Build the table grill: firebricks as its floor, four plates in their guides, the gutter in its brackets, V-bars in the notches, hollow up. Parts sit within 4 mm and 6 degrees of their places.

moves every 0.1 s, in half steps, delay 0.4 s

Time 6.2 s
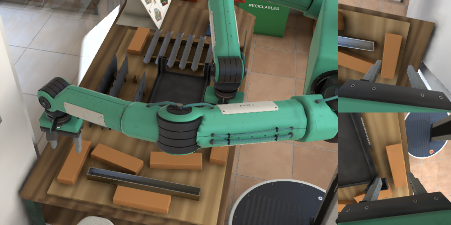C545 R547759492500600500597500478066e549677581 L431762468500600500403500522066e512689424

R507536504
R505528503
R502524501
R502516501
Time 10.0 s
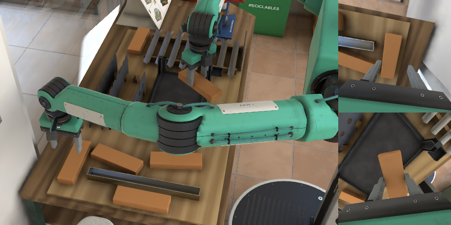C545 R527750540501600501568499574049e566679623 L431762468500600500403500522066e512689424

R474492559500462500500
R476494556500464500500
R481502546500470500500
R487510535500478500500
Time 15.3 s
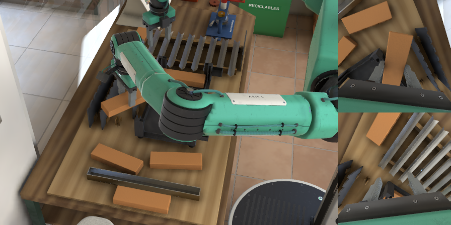C545 R495756597501600500586499552065e578687638 L477748512496600506449493586050e514675423

R470518551500538500500 L573500565504538501500
R470522551501538502500 L571502564504538501500
R470520551502538501500 L566502561504534501500
R470520551502536499500 L554506548502528499500
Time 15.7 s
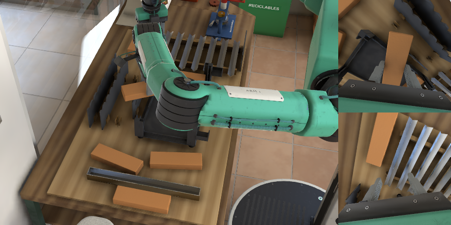C545 R488761609501600500597499525065e576691637 L492749527498599510475490596050e512675432

R470520550500536500500 L543512536502522499500
R476516542501532502500 L540526535504520499500
R483510529501524502500 L545540538504522499500e495524545
R492502515 L543542536502522499500
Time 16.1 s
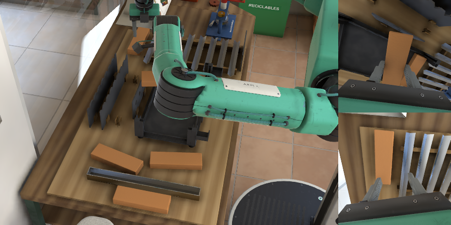C545 R480767622501600500600499493065e572695633 L507751540501599513503487599050e511677441

R499498504 L535536530502518501500
L523520515502510501500
L509504502
hold
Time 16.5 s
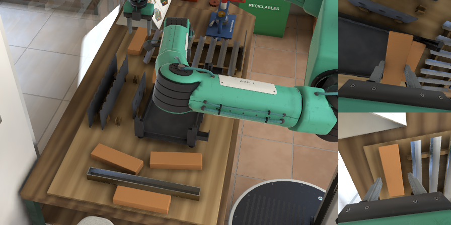C545 R476769627501600499598499479065e569698630 L515759548503599514517486598050e510681450

hold
hold
hold
R503496495
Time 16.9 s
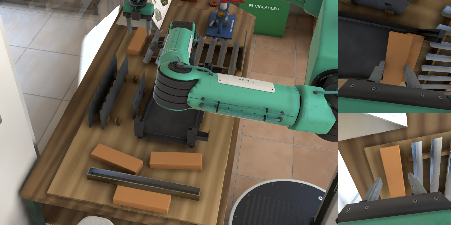C545 R477769628500600500598499479065e569698630 L517762550503599515521485597050e510683452

L501496496
hold
hold
hold
R501514496502504499500 L499506496499500498500
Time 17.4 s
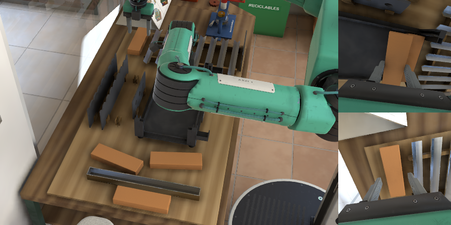C545 R477769627500600500598500479065e569698630 L517762550503599515521485597050e510683452

R499530496 L497518495
R499534496500502500500 L497524495499500498500
R499528496 L499522498
R503514495 L504518501
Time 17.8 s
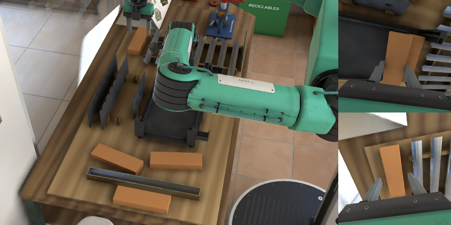C545 R476770627501600500598500478065e568698629 L517763550504599515521485597050e510684452

L505514503
R504496499 L502506501
hold
hold
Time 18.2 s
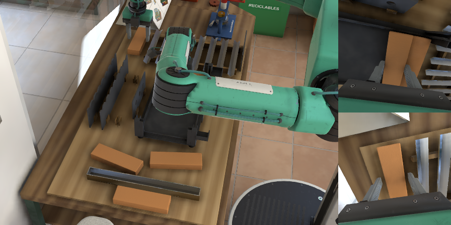C545 R476777627501600500597499477065e567702628 L516769550505599514521485597050e510687453

R501498498500500500460 L501500498500500500510
R502496499500500500460
R504496499500500500460
R503496497500500500460 L501498498
R503496497500500500490
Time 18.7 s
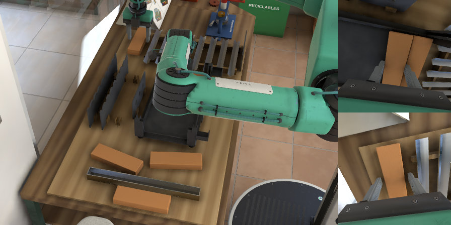C545 R476776627501600500597499477065e567702628 L516770550505599514521485597050e510688453

R503496497500500500490
R503496497500500500490
hold
hold
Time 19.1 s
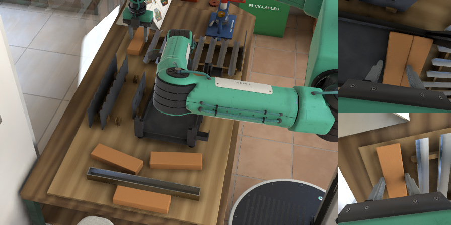C545 R476776627501600500597499478049e567702628 L516770550505599514521485597060e510688453

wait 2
R503472495 L498474492
R506448492500498500500 L493450481498502501506
R509436481500492500500 L477446454498504501500
R516436467499486498500 L462458427496506501500
R520442453501478498500 L449466410497508503500e504482424
R526446443501472498500 L445472405496508501500e508484421
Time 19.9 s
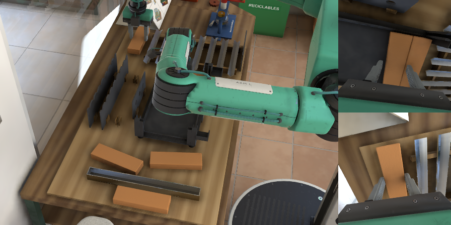C545 R476770626501600500598499479049e568699629 L515764548505599513522486597066e510685451

R532446435499468496500e505466505 L445472405496508501500e511488427
R537444430499464496500e504464501 L448474406494508502500
R537446430499464498500 L452476414495508503500
R536452432501466496500 L456482423496506501500
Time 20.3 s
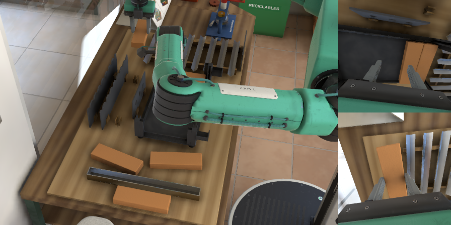C545 R480760617502600501600498494049e571692632 L505757531504599511527488596066e511681435

R529466438501470496500 L455490425496506501500
R524482444499472498500 L450498420495506503500
R525492439499470498500 L445502411495508503500e515502455
R529494430501466496500 L442502406494508502500
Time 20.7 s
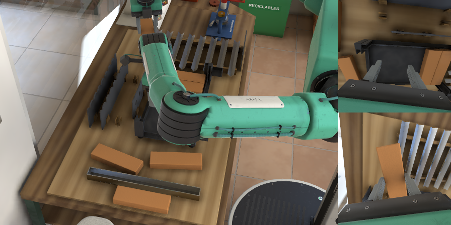C545 R488750603504600501598495520049e573685633 L494753513504600508532492594066e514679420

R533494423501464496500 L442508406495508503500
R534494425501462498500 L444522407495508503500
R532494427501462498500 L451544418495506503500
R532496427503464497500 L457564431497506503500
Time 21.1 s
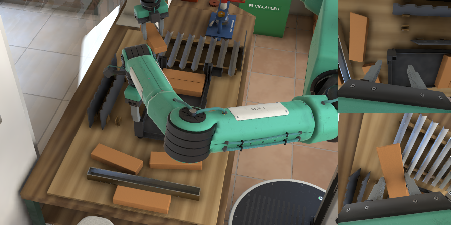C545 R493748589506600503590493542049e572683631 L482753494503600504538495593066e518680408

R532498427503464497500 L468566449496504501500e500526494
R532498425501462498500 L480552464496502501500
R532500427501462498500e477494467 L492526486499502502500
R533502429501464498500
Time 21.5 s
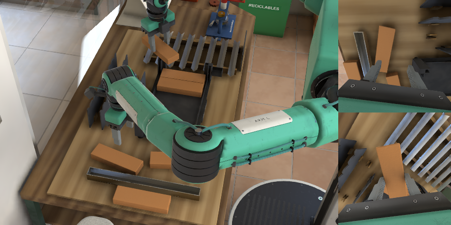C545 R500748573507600507575490565049e568682627 L470762476501600501543499590066e520686400

R531506432501466498500
R528516436503468497500
R528532434504466499500
R529548432502466499500
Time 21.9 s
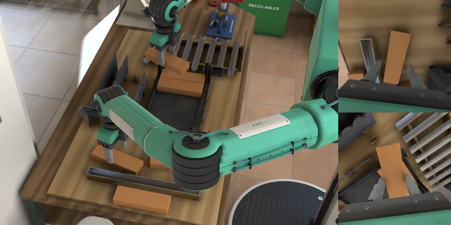C545 R506749557507599510553488584049e564681621 L467770471501600500544500590066e520688400

R526548443502472499500
R520538459502480499500
R511520480500488500500
hold
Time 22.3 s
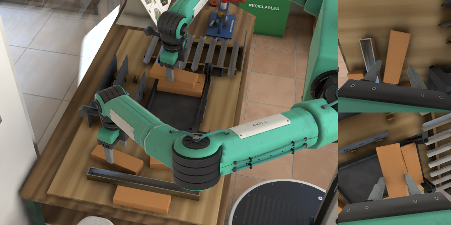C545 R512756542505599514530485594049e558684612 L467770472500600500544500590066e520688400

hold
hold
hold
hold
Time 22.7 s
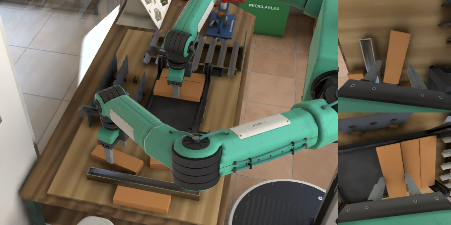C545 R514762537504599515520485597049e556687608 L467770472500600500544500590066e520688400

hold
R503496503 L505498503
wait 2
R502496501
hold
R502502501 L500504500
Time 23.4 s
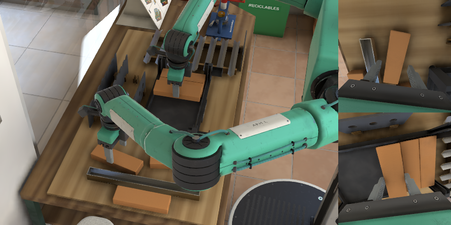C545 R514762537504599515521485597049e556687609 L468770472500600500544500590066e520688400

R501512502 L498520501
R501520502 L499530502
R501522504 L501530502
R503520505 L502520501
R503516505
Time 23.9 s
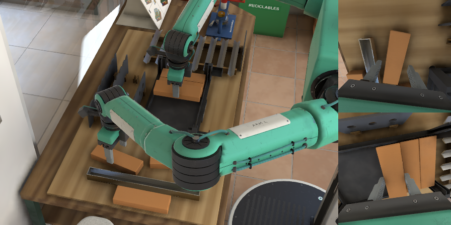C545 R514764537504599515521485597049e556688609 L467772472501600500544500590066e520689400

R503510505 L504498501
hold
hold
R502500501500500500510 L502498499500500500460
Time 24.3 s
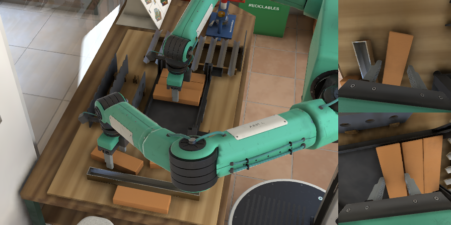C545 R514769538504599515521485597049e555691609 L467777472501600500544500590066e519692401

L502498499500500500460
L502498501500500500460
L502496501500500500490
L502496501500500500490
